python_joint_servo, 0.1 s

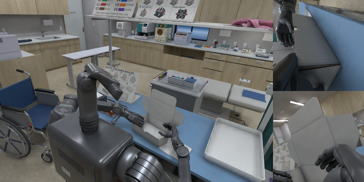R joints 18 30 -24 98 106 -23 -12, 514 -78 97, 18 94 -28, 89 -4 45, 44, tips 15 17 124, 21 76 126, 4 76 126, -12 77 122, -27 79 109. L joints 68 50 -86 100 77 -24 -63, 537 122 29, 70 -8 -71, 11 99 -1, 10, tips 12 -38 123, 21 -64 124, 4 -63 124, -12 -63 121, -27 -64 109. Torso joints 307. Base. Camera -287 -373 788, 75 48 -45, 56 -83 4
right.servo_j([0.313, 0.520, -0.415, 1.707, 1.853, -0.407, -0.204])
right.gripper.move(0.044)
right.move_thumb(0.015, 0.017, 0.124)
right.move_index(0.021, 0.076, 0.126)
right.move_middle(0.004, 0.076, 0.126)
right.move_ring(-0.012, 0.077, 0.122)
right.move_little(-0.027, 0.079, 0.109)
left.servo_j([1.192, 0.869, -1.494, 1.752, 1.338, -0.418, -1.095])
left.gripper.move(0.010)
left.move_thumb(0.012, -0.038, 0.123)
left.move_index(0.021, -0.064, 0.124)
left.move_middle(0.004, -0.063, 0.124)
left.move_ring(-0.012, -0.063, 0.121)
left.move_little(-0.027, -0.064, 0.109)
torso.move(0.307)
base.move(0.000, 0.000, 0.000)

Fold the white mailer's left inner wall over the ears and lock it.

right.servo_j([0.316, 0.518, -0.415, 1.700, 1.856, -0.410, -0.200])
right.move_thumb(0.014, 0.017, 0.125)
right.move_index(0.021, 0.077, 0.126)
right.move_ring(-0.013, 0.077, 0.122)
right.move_little(-0.030, 0.077, 0.109)
left.servo_j([1.183, 0.865, -1.509, 1.727, 1.406, -0.395, -1.195])
left.gripper.move(0.000)
left.move_thumb(0.016, -0.049, 0.120)
left.move_index(0.021, -0.062, 0.124)
left.move_middle(0.005, -0.062, 0.124)
left.move_ring(-0.012, -0.062, 0.120)
